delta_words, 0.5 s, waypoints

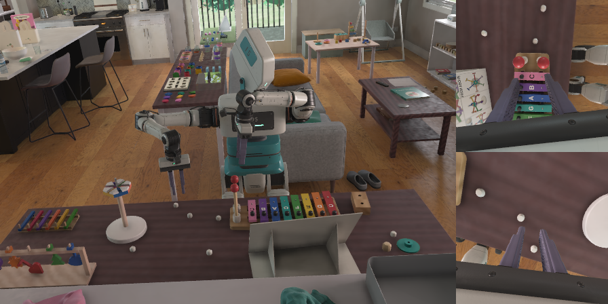R -284 941 1524, 0 100 0, -98 0 -18, 29. L -2 780 1493, -13 99 -2, -15 0 99, 50. Base. Camera 1830, -3 45 89, 100 7 0

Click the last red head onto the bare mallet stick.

done
